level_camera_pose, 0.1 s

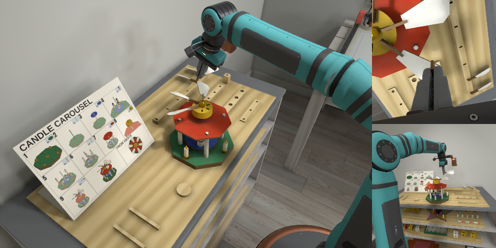R 52 562 828, -20 96 20, -75 -28 60, 3. Base. Camera 834, 0 70 72, 100 0 0
R513641457480596520425472560003 B500500500

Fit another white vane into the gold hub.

R519641441486594531451466580000
